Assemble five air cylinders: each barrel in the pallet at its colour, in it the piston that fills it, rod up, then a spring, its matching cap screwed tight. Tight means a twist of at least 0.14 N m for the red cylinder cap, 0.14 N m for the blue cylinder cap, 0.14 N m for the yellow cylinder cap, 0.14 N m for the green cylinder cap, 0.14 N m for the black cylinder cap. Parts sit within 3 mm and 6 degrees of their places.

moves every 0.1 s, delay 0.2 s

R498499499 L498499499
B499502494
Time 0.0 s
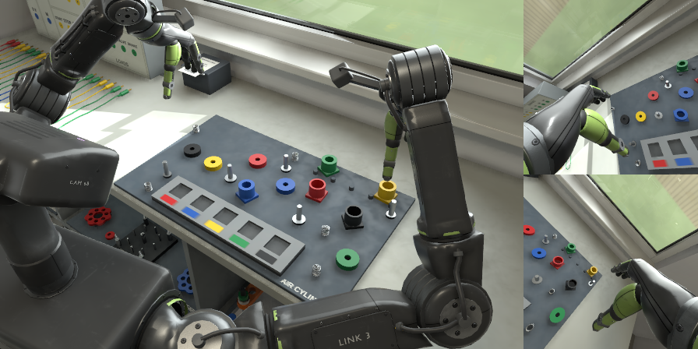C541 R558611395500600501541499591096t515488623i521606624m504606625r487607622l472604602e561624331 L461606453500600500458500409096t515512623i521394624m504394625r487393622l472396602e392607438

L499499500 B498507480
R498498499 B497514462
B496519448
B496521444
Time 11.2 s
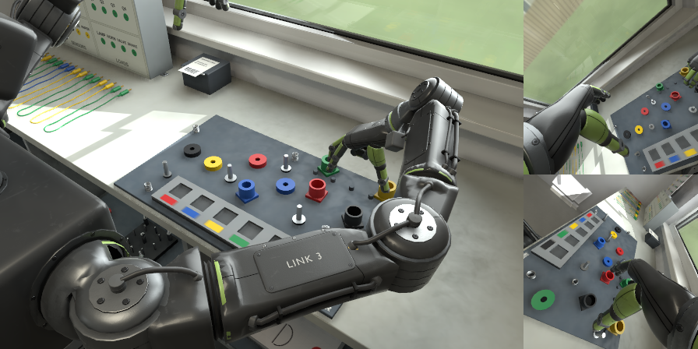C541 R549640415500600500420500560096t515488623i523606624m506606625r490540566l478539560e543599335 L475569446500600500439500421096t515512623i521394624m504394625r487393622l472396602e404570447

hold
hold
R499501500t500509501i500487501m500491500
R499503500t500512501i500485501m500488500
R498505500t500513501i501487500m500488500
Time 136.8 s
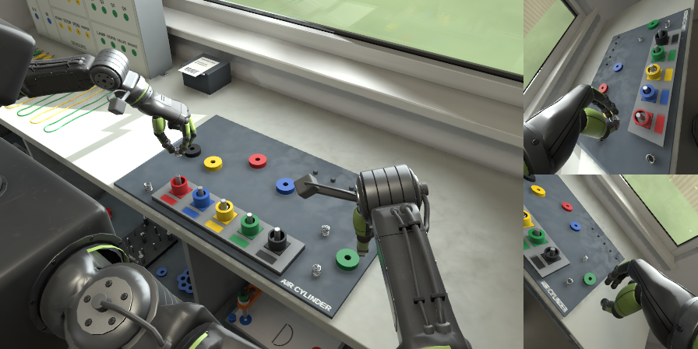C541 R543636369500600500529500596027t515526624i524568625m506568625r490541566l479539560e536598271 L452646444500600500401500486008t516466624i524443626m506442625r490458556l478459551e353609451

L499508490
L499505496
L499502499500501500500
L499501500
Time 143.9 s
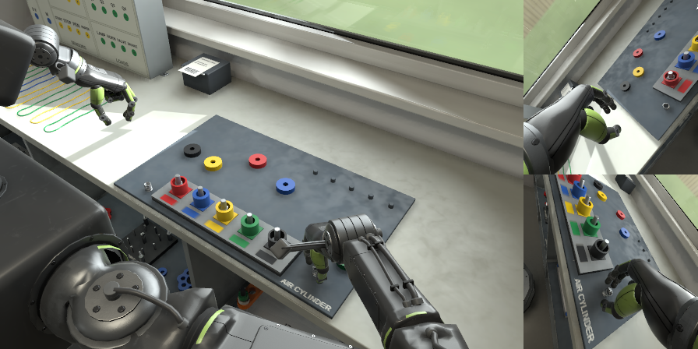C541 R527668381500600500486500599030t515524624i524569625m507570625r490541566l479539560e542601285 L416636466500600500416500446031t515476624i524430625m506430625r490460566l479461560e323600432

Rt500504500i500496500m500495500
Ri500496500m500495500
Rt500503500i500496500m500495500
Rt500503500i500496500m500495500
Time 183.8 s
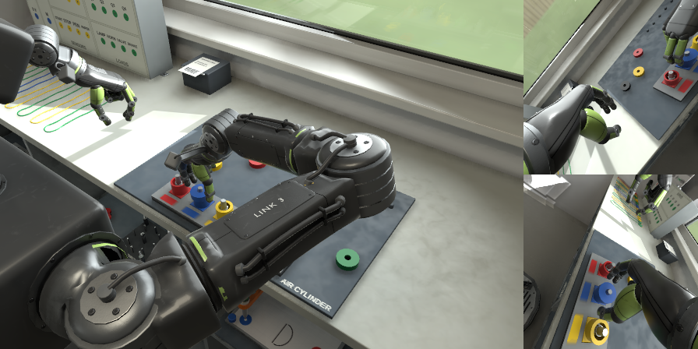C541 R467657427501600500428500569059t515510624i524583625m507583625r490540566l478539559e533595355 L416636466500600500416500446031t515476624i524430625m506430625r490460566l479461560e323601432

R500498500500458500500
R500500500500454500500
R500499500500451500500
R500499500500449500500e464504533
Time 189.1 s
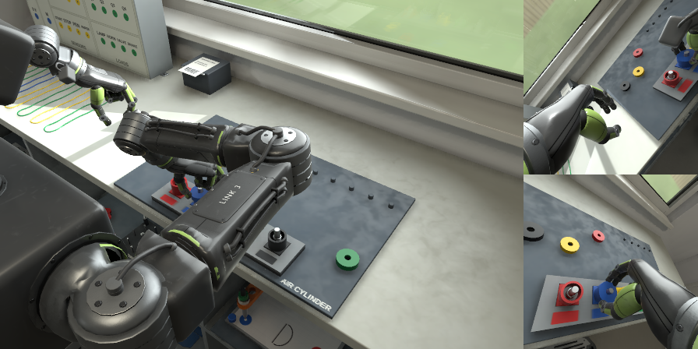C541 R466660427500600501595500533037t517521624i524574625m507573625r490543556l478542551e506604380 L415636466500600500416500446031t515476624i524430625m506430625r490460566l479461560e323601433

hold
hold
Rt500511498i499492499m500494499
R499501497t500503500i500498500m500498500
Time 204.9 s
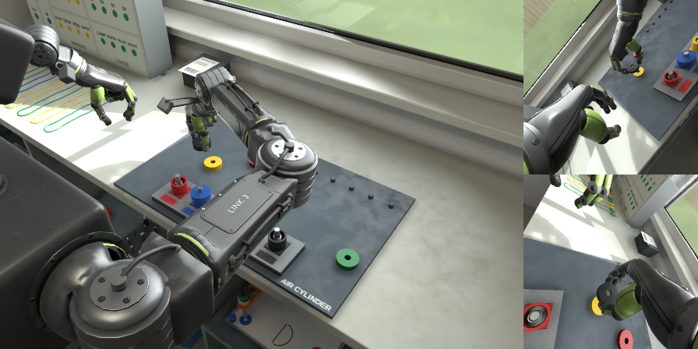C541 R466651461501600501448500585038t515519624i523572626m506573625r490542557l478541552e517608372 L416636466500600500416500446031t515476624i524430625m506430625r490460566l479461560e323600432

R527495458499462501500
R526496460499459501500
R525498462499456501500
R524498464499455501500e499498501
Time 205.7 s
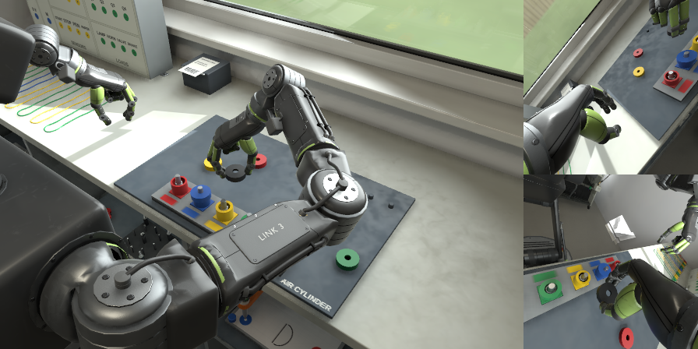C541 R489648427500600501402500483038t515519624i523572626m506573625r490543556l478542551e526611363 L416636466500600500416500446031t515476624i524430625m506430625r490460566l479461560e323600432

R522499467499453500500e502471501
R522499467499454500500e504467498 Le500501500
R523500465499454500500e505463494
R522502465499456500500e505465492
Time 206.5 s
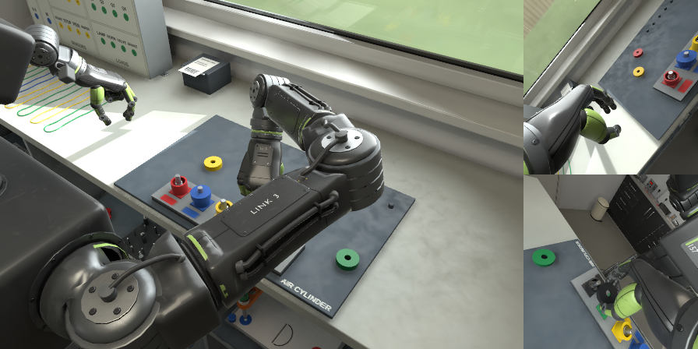C541 R507650399500600501493501400038t515519624i523572626m506572625r490543556l478542551e531586357 L416636466500600500416500446031t515476624i524430625m506430625r490460566l479461560e323600432

R501507497499497500500
R500503499
R500501499
hold
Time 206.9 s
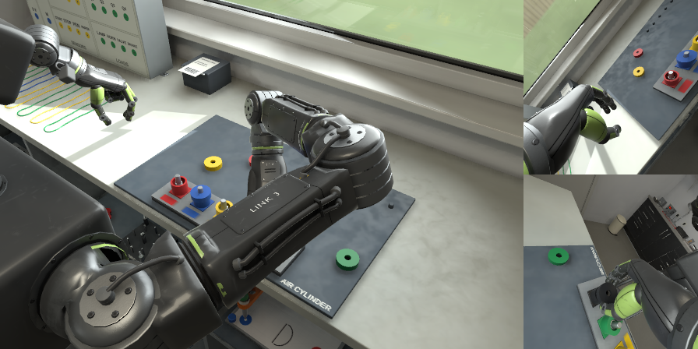C541 R508654397500600500505500400038t515519624i523572626m506572625r490543556l478542551e531588357 L416636466500600500416500446031t515476624i524430625m506430625r490460566l479461560e323600432

hold
hold
R500500499
hold
hold
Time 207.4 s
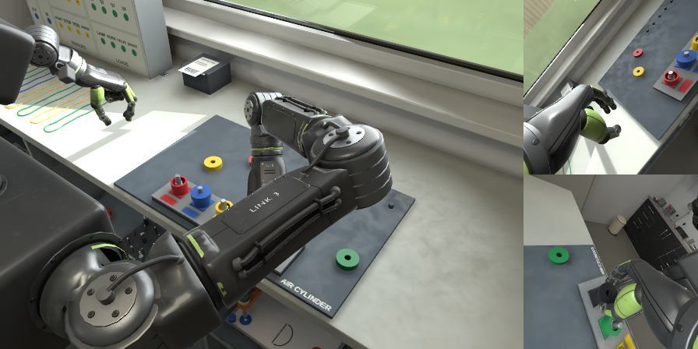C541 R508655397500600500505500400038t515519624i523572626m506572625r490543556l478542551e531588357 L416636466500600500416500446031t515476624i524430625m506430625r490460566l479461560e323600432

hold
R500500497501500499500
R500500495502500499500
R501500495502500499500
R501500496
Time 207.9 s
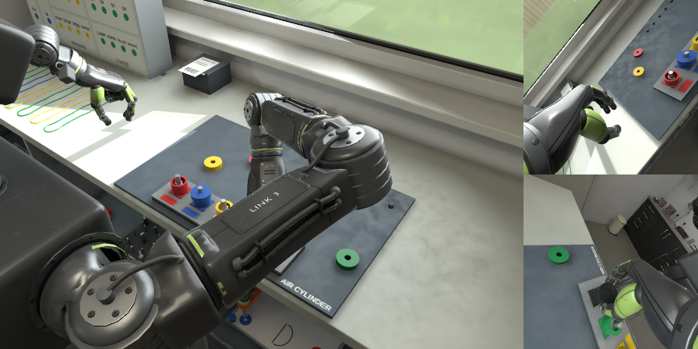C541 R508655396501600501505501400038t515519624i523572626m506572625r490543556l478542551e531588356 L416636466500600500416500446031t515476624i524430625m506430625r490460566l479461560e323600432

R500501497501500500500
R500502498
R500503498
R500503498
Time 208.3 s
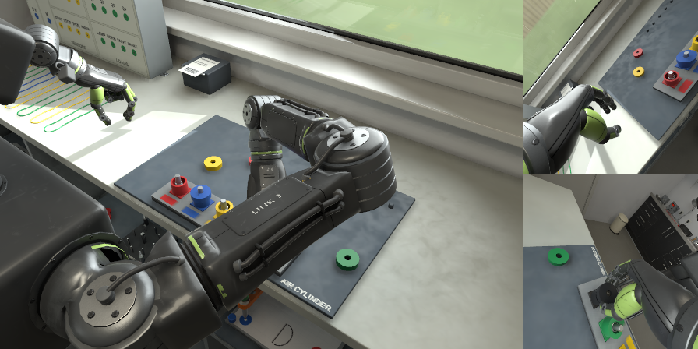C541 R508656395501600503505503400038t515519624i523572626m506572625r490543556l478542551e532588355 L416636466500600500416500446031t515476624i524430625m506430625r490460566l479461560e323600432

R500502499
R500501499
hold
hold
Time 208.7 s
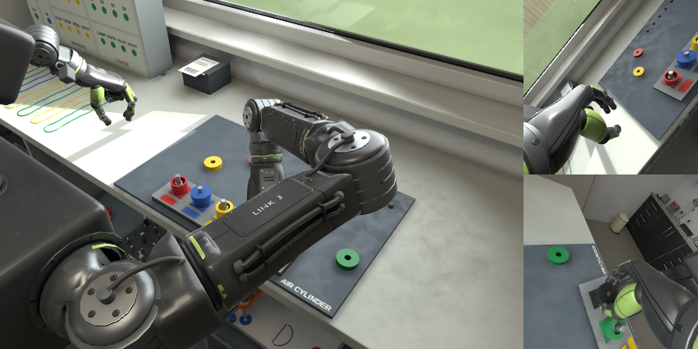C541 R508657395501600503505503400038t515519624i523572626m506572625r490543556l478542551e532589355 L416636466500600500416500446031t515476624i524430625m506430625r490460566l479461560e323600432

hold
R500502499
R500504499
R500505498
R501504498500501500500
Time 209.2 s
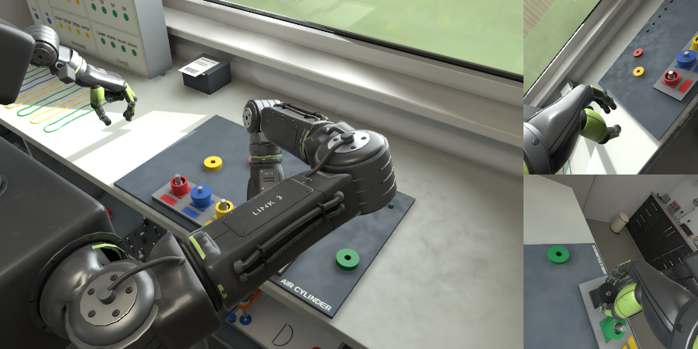C541 R508658395501600503505503400038t515519624i523572626m506572625r490543556l478542551e532589356 L416636466500600500416500446031t515476624i524430625m506430625r490460566l479461560e323600432

R500502498500508500500
R500502498500517500500
R500502498500528500500e504503495
R500502498500537500500
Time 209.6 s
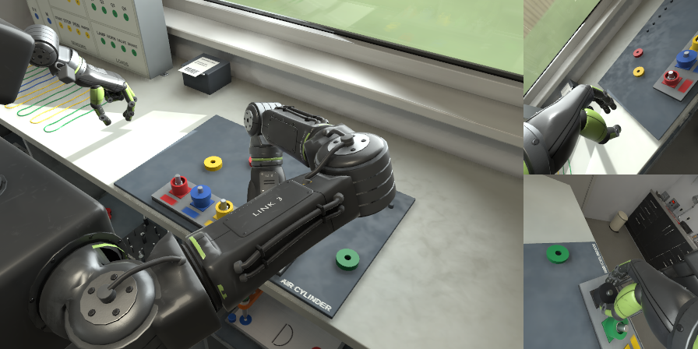C541 R508659396502600503497503400038t515519624i523572626m506572625r490543556l478542551e533591355 L415636466500600500416500446031t515476624i524430625m506430625r490460566l479461560e323600432

R500502498500545500500e511506484
R500502498500549500500
R501502498500551500500e515503472
R501502498500552500500
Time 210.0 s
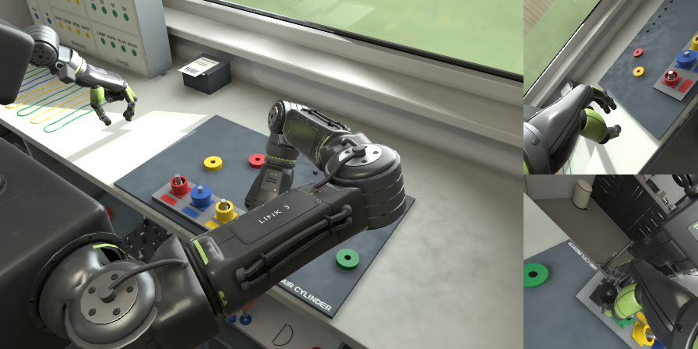C541 R508659396503600502443503418038t514519624i523572626m506572625r490543556l478542551e537592348 L416636466500600500416500446031t515476624i524430625m506430625r490460566l479461560e323600432

R500502498500552500500e515500462
R501502498500552501500
R501502497500552501500e511497458
R501502497500551500500
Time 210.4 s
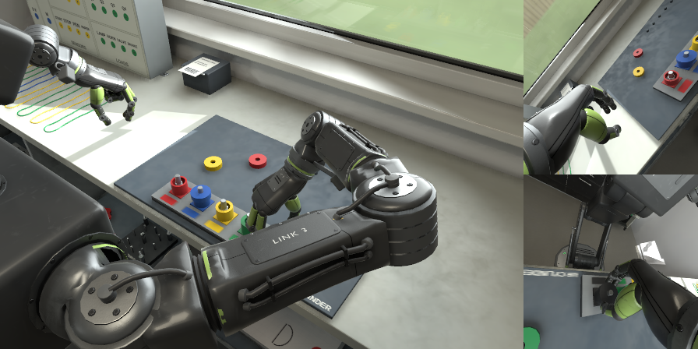C541 R508659396504600499402503481038t513520624i523572626m506573625r490543556l478542551e544592332 L416636466500600500416500446031t515476624i524430625m506430625r490460566l479461560e323600432

R501502497500551499500e505490459
R502502497500550500500t505517497i499491498e501485467
R502502497501543501500
R502502497500534500500
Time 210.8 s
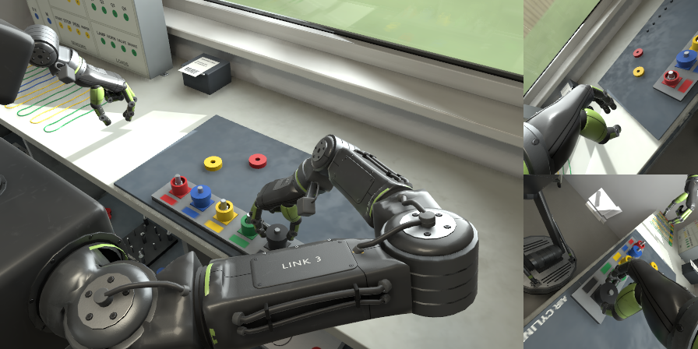C541 R508659396502600497416503554038t513520624i523572626m506573625r490543556l478542551e545587316 L415636466500600500416500446031t515476624i524430625m506430625r490460566l479461560e323600432

R501502497500530500500e494475496
R501503497500529500500e493475501
R501502496499527500500e497489498
R501502496499526500500e502506494
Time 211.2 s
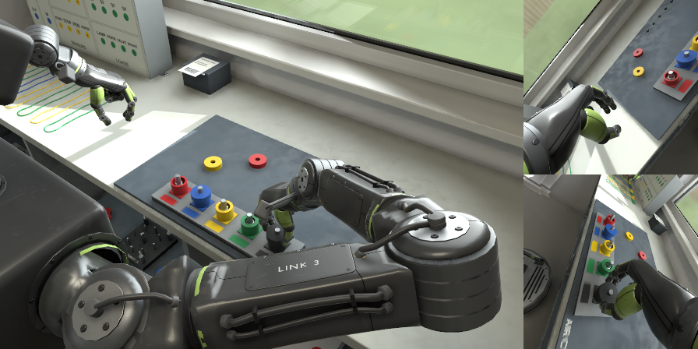C541 R508659396500600498454502589038t515520624i524573626m506573625r490543556l478542551e543577312 L416636466500600500416500446031t515476624i524430625m506430625r490460566l479461560e323600432

R501503496500525500500e505518493
R500503496499529500500e507527495
R501502497499537500500e507535502
R501502497500544499500t501515497
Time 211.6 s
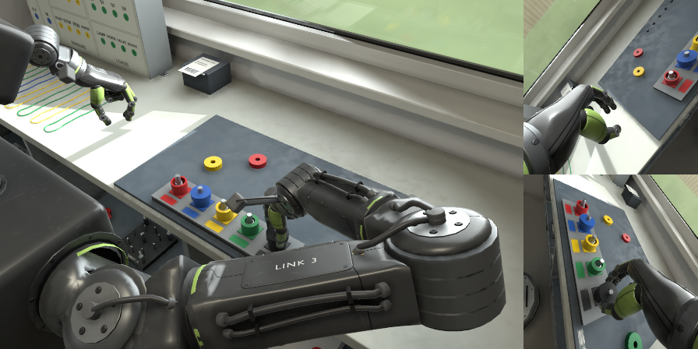C541 R508659396499600498490502599038t515521624i524573626m506574625r490543556l478542551e545583310 L416636466500600500416500446031t515476624i524430625m506430625r490460566l479461560e323600432

R501502497500549499500
R500502498500550500500
R500502498500545500500
R501502497499539499500e491501542
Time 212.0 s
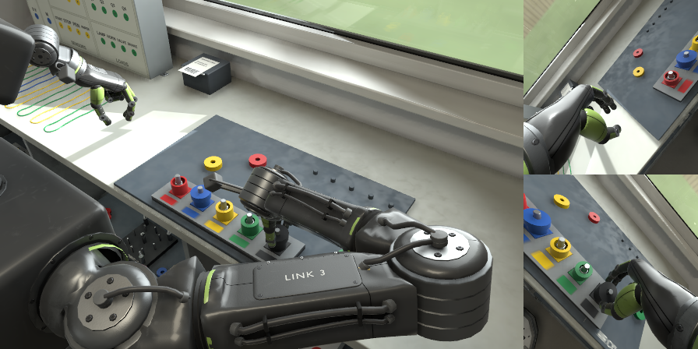C541 R508659396497600499553502584038t516521624i524573626m506573625r490543556l478542551e546591322 L416636466500600500416500446031t515476624i524430625m506430625r490460566l479461560e323600432

R501502497499529499500
R500501497499519499500e494496521
hold
R500502497500503500500
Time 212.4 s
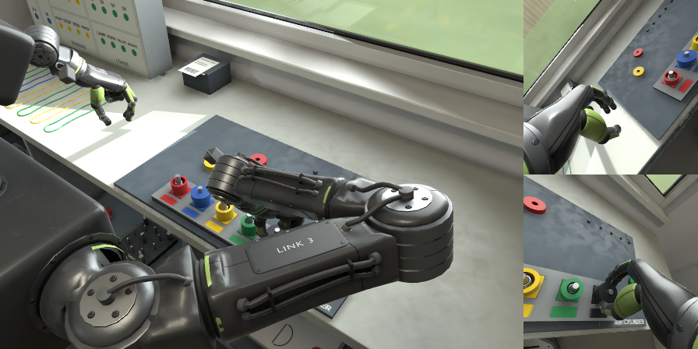C541 R508659396497600501588502548038t515520624i524572626m506573625r490543556l478542551e542590335 L416636466500600500416500446031t515476624i524430625m506430625r490460566l479461560e323601432

hold
hold
R500501497t500511498i499493499m500494499
Rt500503500i500498500m500498500
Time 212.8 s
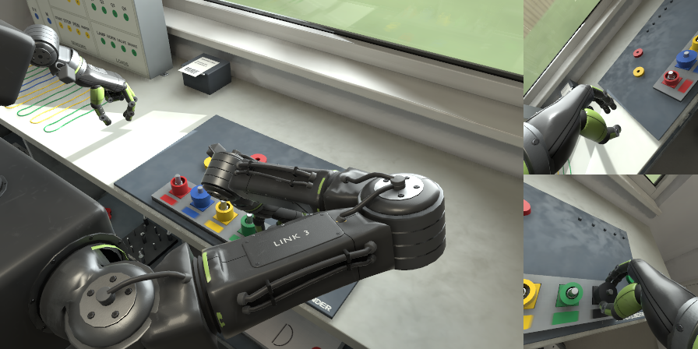C541 R508659396497600501590502543039t515520624i524573626m507573626r490543556l478542551e542590336 L416636466500600500416500446031t515476624i524430625m506430625r490460566l479461560e323601432

R500500498t500499500i500501500m500501500
R500498498499499500500t500497500i500503500m500503500
R500497497500492500500t500495500i500506500m500505500
R500496498501483499500t500490500i500511500m500510500r500498503l500499501e505495483
R500496497501473499500t500493500i500508500m500507500r500498506l500498503e507494472
R500496498501463500500r500499505l501498506e508497460
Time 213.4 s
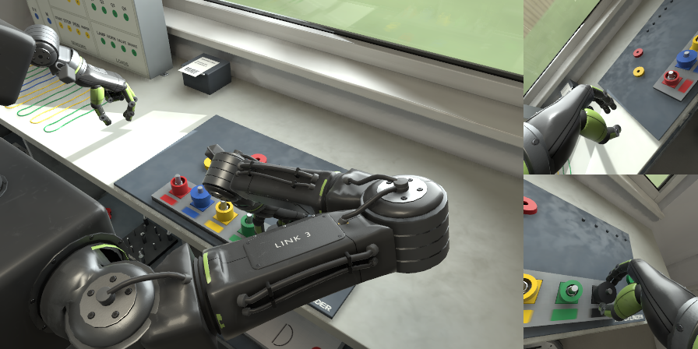C541 R508659395498600500584502554050t515514625i524580626m507579626r490542557l478542551e543589332 L416636466500600500416500446031t515476624i524430625m506430625r490460566l479461560e323601432

R500496498501456500500i500500499r500500503l501499503e508500451
R501496497501452500500r500500502l501498503e504500451
R500497497501455500500r500500502l501499503e501496461
R500498498501460500500l501499503
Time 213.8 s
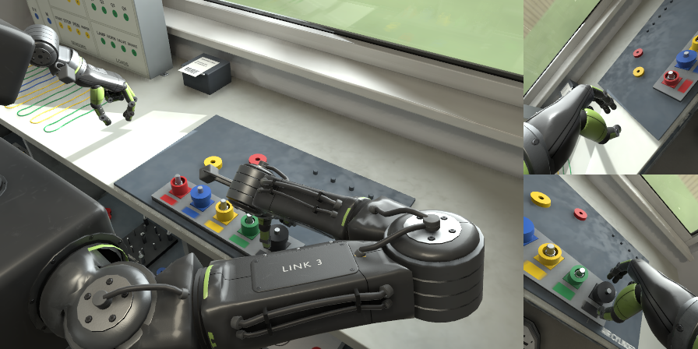C541 R508657395499600499535501594058t515510624i524583625m507583626r490541562l479540556e546588313 L416636466500600500416500446031t515476624i524430625m506430625r490460566l479461560e323600432

R501498499501463500500r500500502l500500502e497490486
R501499500500467500500r500500502
R501498500500469500500l500500501
R501499500501469500500r500500502e502511500
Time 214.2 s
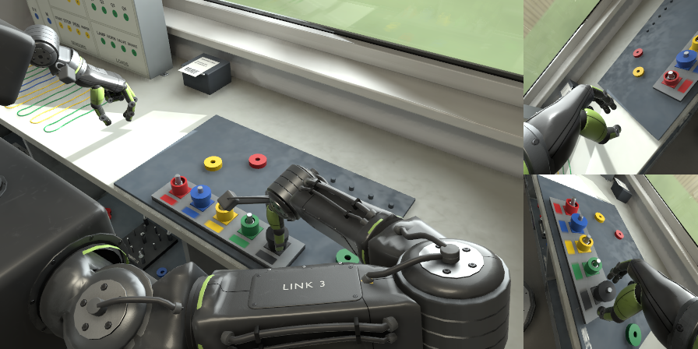C541 R508657394500600499480501598059t515510624i524583625m507583626r490541565l479539559e545584307 L416636466500600500416500446031t515476624i524430625m506430625r490460566l479461560e323600432

R501499500501468501500e505526499
R500500498500466501500e505534504
R500499499500464501500
R500499499500458500500
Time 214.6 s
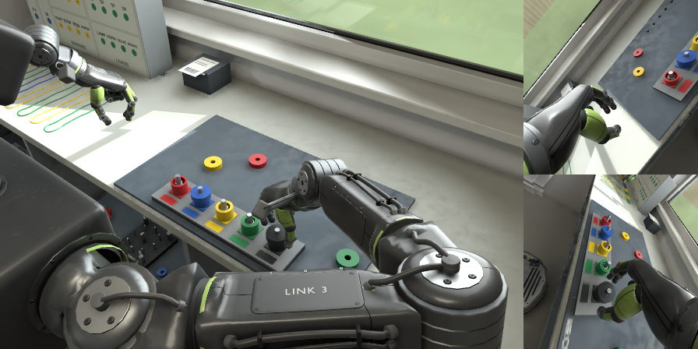C541 R509657395500600500437500578059t515510624i524583625m507583626r490541566l479539559e546593308 L416636466500600500416500446031t515476624i524430625m506430625r490460566l479461560e323600432

R500499500501452500500
R500500500501449501500
R500499500500449501500
R500499500500449500500e489501548
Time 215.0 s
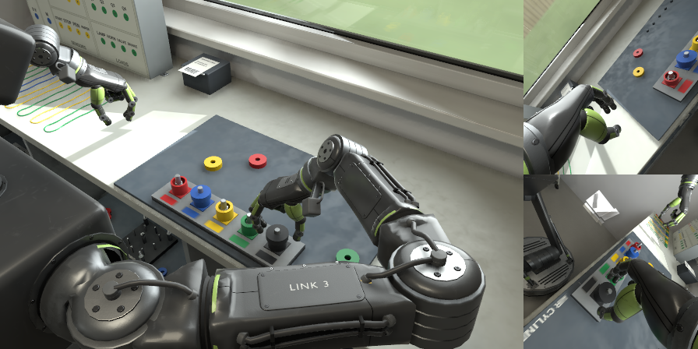C541 R509657395500600500402500520059t515510624i524583625m507583626r490541566l479539559e546599321 L416636466500600500416500446031t515476624i524430625m506430625r490460566l479461560e323600432

R500499500500449499500
R500499500500449499500e484492545
R500500500500449499500
R500500500500450499500e483495535
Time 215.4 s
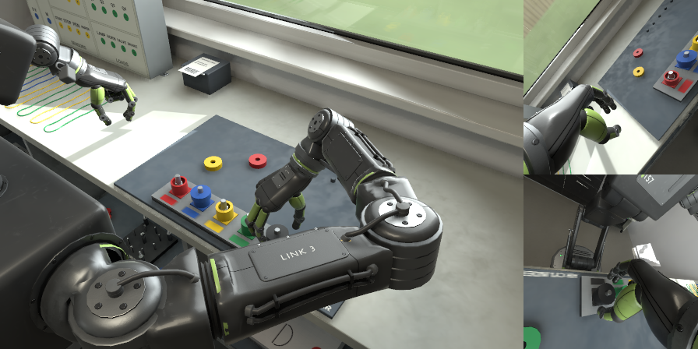C541 R509657395499600500416500446059t515510624i524583625m507583626r490541566l479539559e541599341 L416636466500600500416500446031t515476624i524430625m506430625r490460566l479461560e323600432

R500501500500450499500e482487532
R500502500500455499500e484484525
R500503499500461499500e486482519
R501505499500471500500
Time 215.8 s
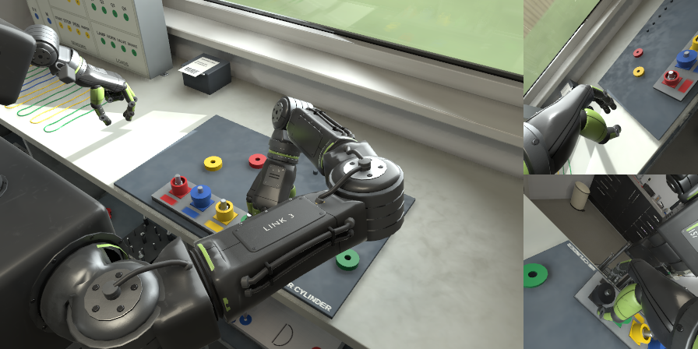C541 R508658396500600500474500404059t515510624i524583625m507583626r490541566l479539559e534594354 L416636466500600500416500446031t515476624i524430625m506430625r490460566l479461560e323600432

R501504499500481500500e494494507
R500502498500491500500
hold
R500499499
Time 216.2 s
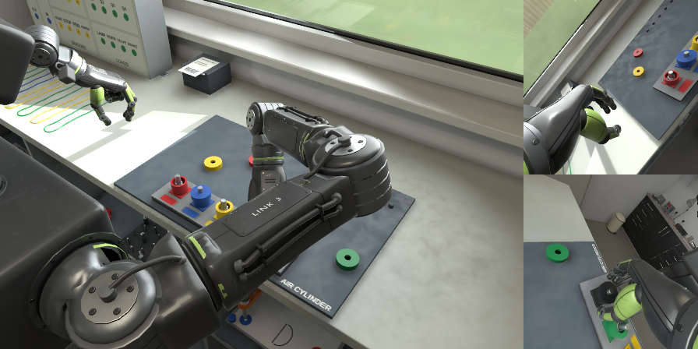C541 R508660396500600500505500400059t515510624i524583625m507583626r490541566l479539559e531591357 L416636466500600500416500446031t515476624i524430625m506430625r490460566l479461560e323601432

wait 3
Rt500505500i500494501m500494500
hold
Rt500505500i500495500m500494499
Rt500504500i500495500m500494500
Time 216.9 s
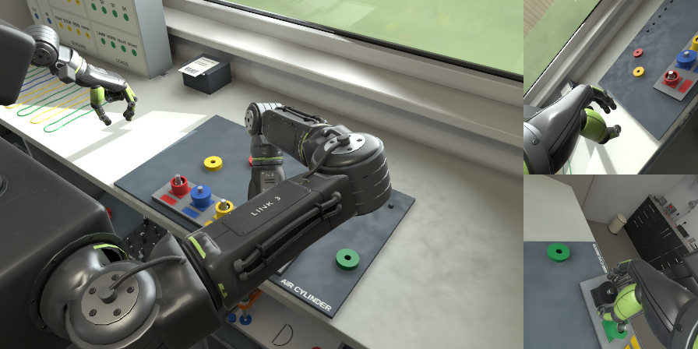C541 R508660396500600500505500400054t515512624i524581625m507581626r490541566l479539559e531591357 L416636466500600500416500446031t515476624i524430625m506430625r490460566l479461560e323600432

Rt499504500i500494500m500494500
Rt499504500m500495500
Rt500504500i500494500m500501500
Rt500503499i500498499m500498499
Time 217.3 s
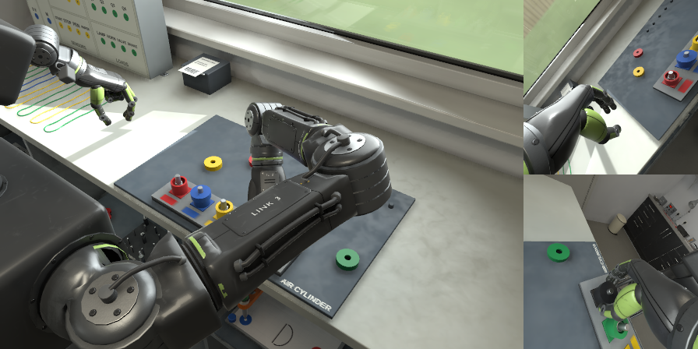C541 R508660396500600500505500400042t515517625i524574626m507574626r490541566l479539559e531591357 L416636466500600500416500446031t515476624i524430625m506430625r490460566l479461560e323600432

Rt501509498i499495498m500494498r500500498l500501499
Rt501512498i499494498m499492498r500500497l501500497
R501499499500504500500t501513498i499493499
R501499499500511500500t501514498r500500497l501500497
